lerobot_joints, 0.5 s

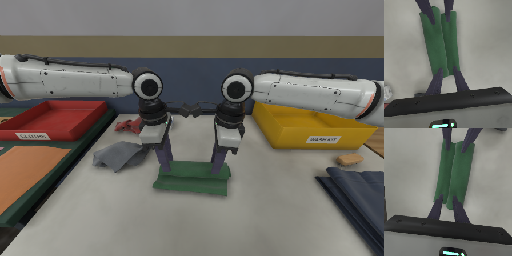R joints 101 28 -94 97 102 -85 -18, 459 -73 88, 1 9 -100, 100 -7 0, 30. L joints 113 25 -111 93 114 -74 -32, 470 79 87, -1 -9 -100, -100 6 0, 33. Torso joints 283. Base. Head 0 36. Camera 158 0 448, 81 0 -58, 0 -100 0
{"right_j1.pos": 101.4, "right_j2.pos": 27.8, "right_j3.pos": -94.2, "right_j4.pos": 96.5, "right_j5.pos": 101.7, "right_j6.pos": -85.0, "right_j7.pos": -17.9, "right_grip.pos": 23, "left_j1.pos": 113.4, "left_j2.pos": 25.0, "left_j3.pos": -111.1, "left_j4.pos": 93.4, "left_j5.pos": 113.6, "left_j6.pos": -74.4, "left_j7.pos": -31.9, "left_grip.pos": 25, "t1.pos": 282.9, "forward.pos": 0.0, "left.pos": 0.0, "turn_left.pos": 0.0, "pan.pos": 0.1, "tilt.pos": 35.6}

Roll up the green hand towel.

{"right_j1.pos": 97.1, "right_j2.pos": 23.7, "right_j3.pos": -97.1, "right_j4.pos": 82.5, "right_j5.pos": 99.6, "right_j6.pos": -82.2, "right_j7.pos": -29.1, "right_grip.pos": 31, "left_j1.pos": 106.7, "left_j2.pos": 18.8, "left_j3.pos": -112.5, "left_j4.pos": 78.6, "left_j5.pos": 112.6, "left_j6.pos": -73.2, "left_j7.pos": -39.6, "left_grip.pos": 31, "t1.pos": 284.2, "forward.pos": 0.1, "left.pos": 0.0, "turn_left.pos": 0.0, "pan.pos": 0.0, "tilt.pos": 35.6}
